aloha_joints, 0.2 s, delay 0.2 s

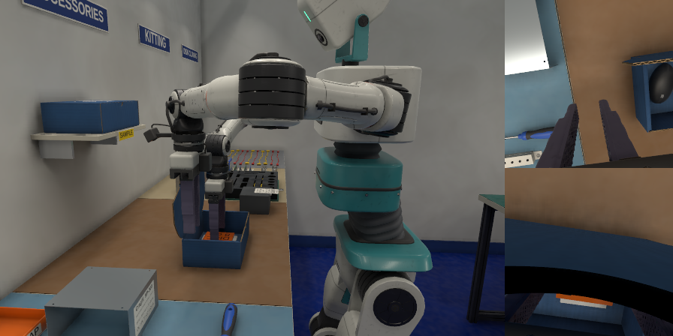R joints 85 17 -105 95 83 -74 80, 422 -37 38, 0 0 -100, 0 -100 0, 98. L joints 99 52 -100 110 94 -85 58, 432 228 162, 0 -1 -100, 0 -100 1, 30. Torso joints 392. Base. Camera 244 946 449, 8 -97 -21, -100 -8 1
[1.725, 0.902, -1.747, 1.923, 1.646, -1.480, 1.005, 0.24, 1.476, 0.305, -1.835, 1.665, 1.445, -1.290, 1.394, 0.77, 0.392, 0.000, 0.000, 0.000]

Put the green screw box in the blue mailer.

[1.734, 0.900, -1.742, 1.923, 1.655, -1.490, 1.007, 0.24, 1.634, 0.444, -1.768, 1.838, 1.577, -1.396, 1.340, 0.74, 0.387, 0.000, 0.000, 0.000]
